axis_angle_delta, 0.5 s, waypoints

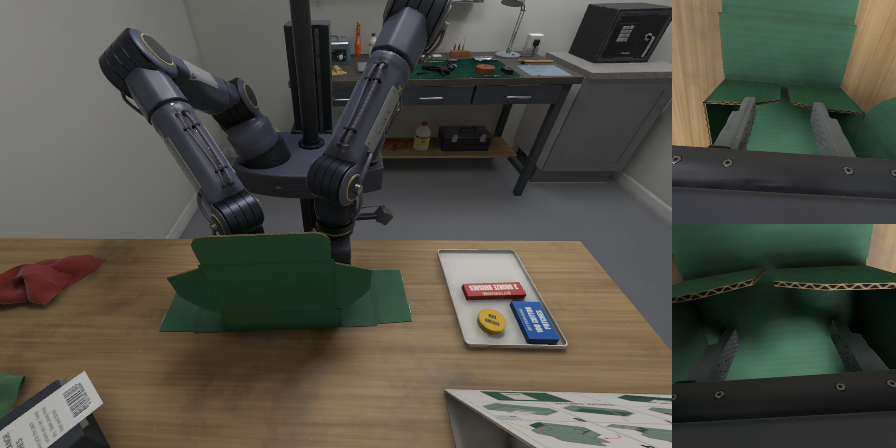R 522 -59 875, 0 0 -100, -100 -8 0, 89. L 514 109 938, 2 0 -100, 100 7 2, 53. Base. Camera 916 135 1422, -76 -5 -65, -4 100 -2

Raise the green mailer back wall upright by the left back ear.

right position: -0.6 -0.7 7.2; rotation: 0.03 0.03 -1.00 12.7; gripper: 11.0
left position: 0.0 0.0 -0.9; rotation: -0.22 0.97 0.09 0.8; gripper: 5.4
base: 0.0 0.0 0.0
